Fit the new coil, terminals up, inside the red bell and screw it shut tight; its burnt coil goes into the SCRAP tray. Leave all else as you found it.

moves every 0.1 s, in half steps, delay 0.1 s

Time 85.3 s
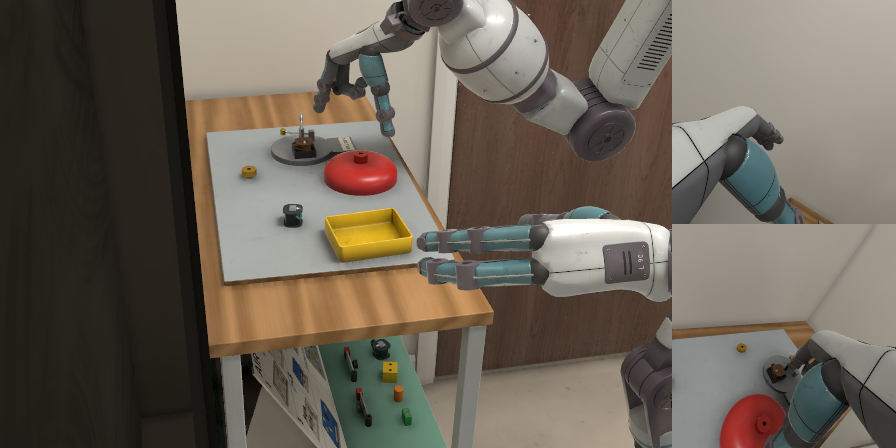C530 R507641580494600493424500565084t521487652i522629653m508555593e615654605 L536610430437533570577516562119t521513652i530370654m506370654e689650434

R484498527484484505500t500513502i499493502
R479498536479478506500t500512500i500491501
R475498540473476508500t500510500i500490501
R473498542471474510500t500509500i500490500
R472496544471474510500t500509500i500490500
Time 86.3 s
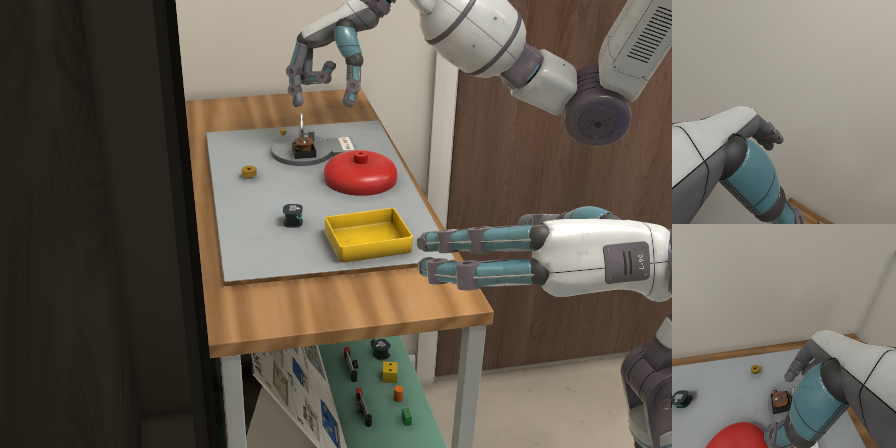C530 R494639597496586449404510525045t521513654i521603655m508555593e619653617 L536609430437533570577516562119t521513652i530370654m506370654e689650434

R473510536471476510500i500496500
R473518532473476508500t501512499i502486499m500500497
R474530524473474508500t500499500i500499500m500499500
R476540518473474508500t500498500i500503500m500500501
R479546512475478508500i499507500
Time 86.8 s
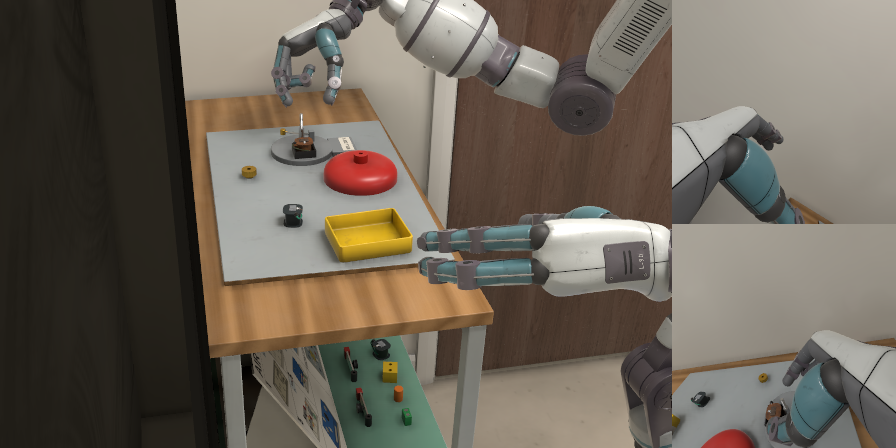C530 R487645605507568427400505496038t522517654i522597655m508554592e612649622 L536610430437533570577516562119t521513652i530370654m506370654e689650434

R481542511477480506500
R487534507484484505500
R492522503490490503500
R496510500494496502500
hold
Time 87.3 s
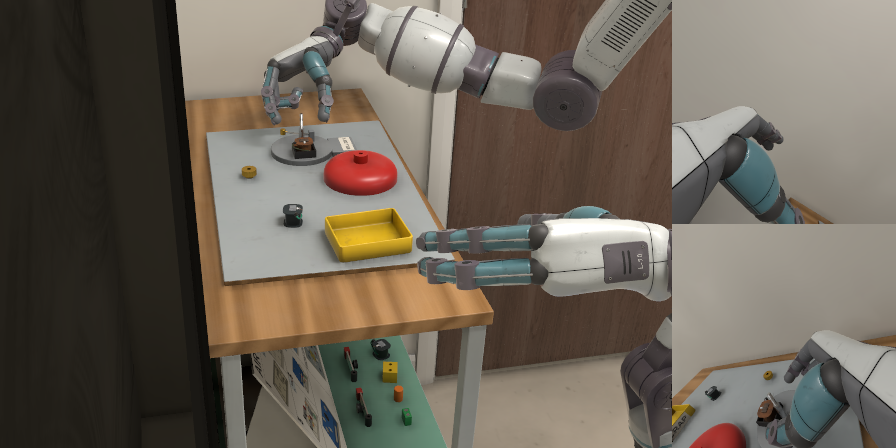C530 R484652606514557419402500483041t521516654i521600655m508555593e607647622 L536609430437533570577516562119t521513652i530370654m506370654e689650434

hold
R500500500
R500502498t500503500i500498500
R501506492t500507500i500495500
R503510484
R506514478t500505500i500495500
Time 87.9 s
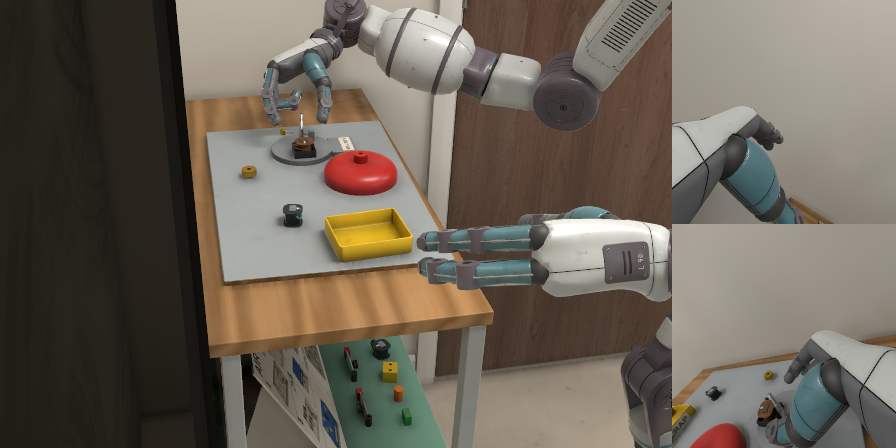C530 R484652606514557419401500483037t521519654i521598655m508555593e607648621 L536609430437533570577516562119t521513652i530370654m506370654e689650434

R506516474t500504500i500495500
R504516474t500504500i501495500
R504516474t500504500i501495500
R504516476t500504500i500495500
R504514480t500504500i500495500
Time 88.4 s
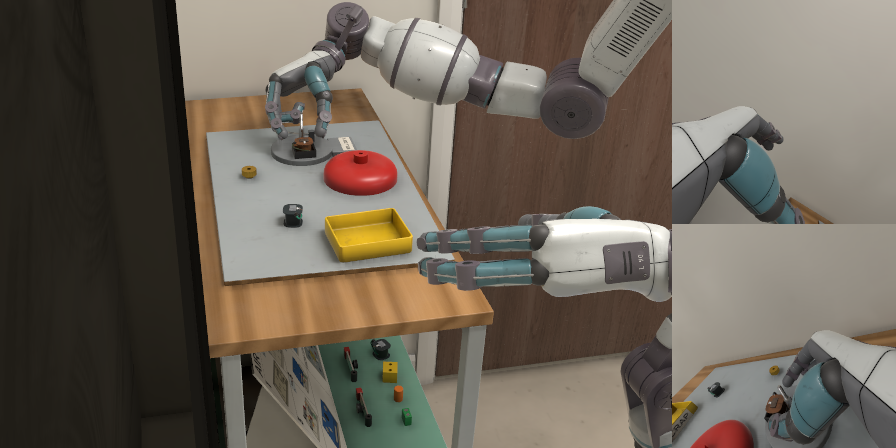C530 R485656599514557419402500483027t521526654i522591655m508555593e609650617 L536609430437533570577516562119t521513652i530370654m506370654e689650434

R503508486t500505500i500495500
R503504490t500505500i501495500
Rt500505500i501495500e499502490
Rt500505500i501495500
Rt500500499i500495500
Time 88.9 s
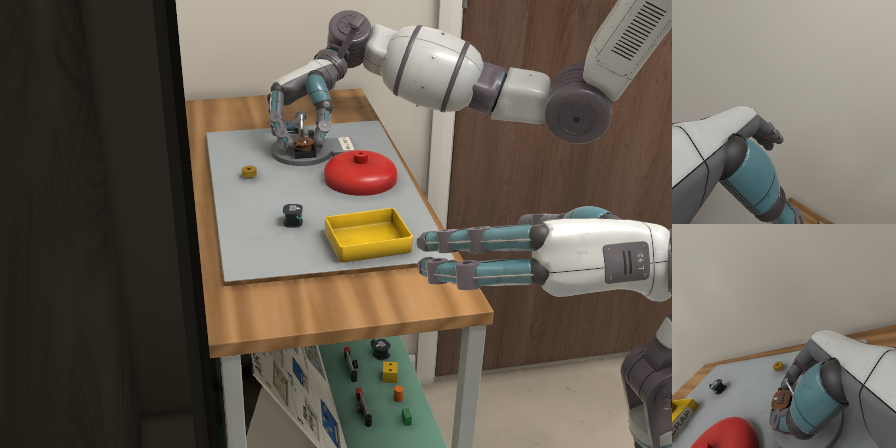C530 R486658595514557419401500483016t521533654i523583655m508555593e610651614 L536609430437533570577516562119t521513652i530370654m506370654e689650434

R500502500t500503499i500498499m500500499
Rt501508498i501494498m500500497
Rt501513497i501491497m500499496
Ri501490498m500500496
R500498500m500500496
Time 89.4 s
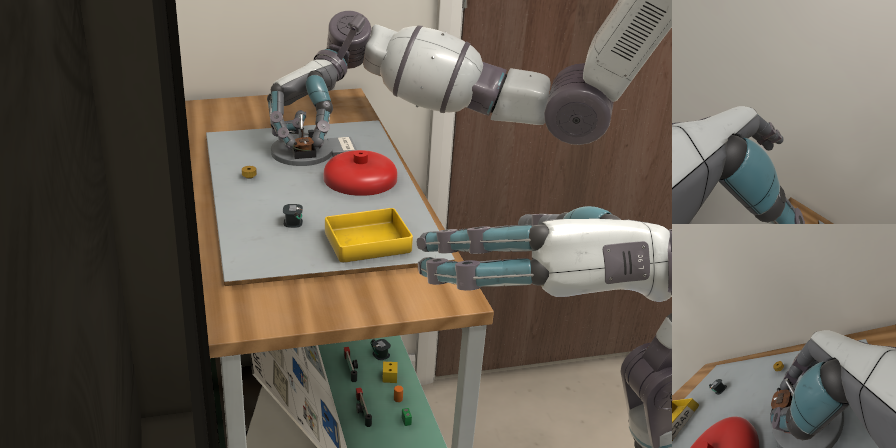C530 R486659595514557419401500483013t522534653i523581654m509555591e610651614 L536610430437533570577516562119t521513652i530370654m506370654e689650434

R500486502m500500496
R500472502i502489497m500500496
R500460500m500500496
R500454498
R500438496t501510498m500500496
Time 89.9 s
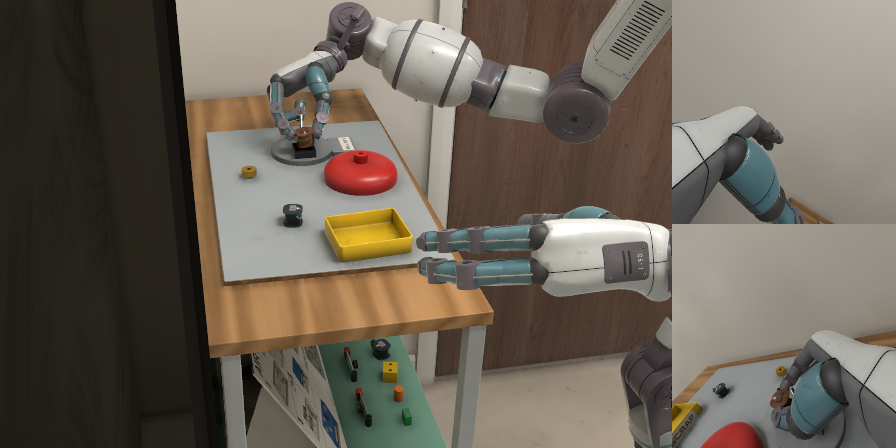C530 R486652595514557419401500483011t521536652i524580654m509555584e609650616 L536609430437533570577516562119t521513652i530370654m506370654e689650434

R503426490502500500500
R513432467504500500500
R521452441506500500500t502510498m500501498e508510479
R529476420508502501500e521518464
R534494406510502501500e531520458
